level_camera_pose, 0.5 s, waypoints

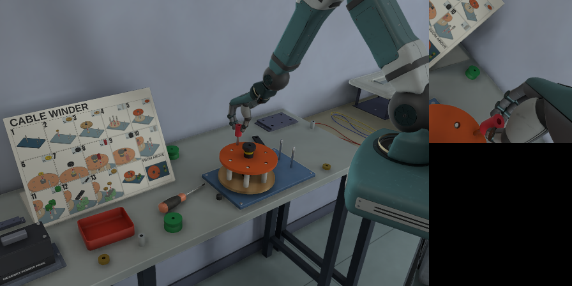R 102 616 1200, 0 100 4, -69 -3 73, 13, tips 15 31 124, 24 61 125, 6 59 125. Base. Camera 787, 2 49 87, 100 -3 0
R525654550500600504431497573013t500500500i500500500m500500500 B500500500

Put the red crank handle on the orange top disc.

R525663550500600504431497572000t501517495i498492497m500491496
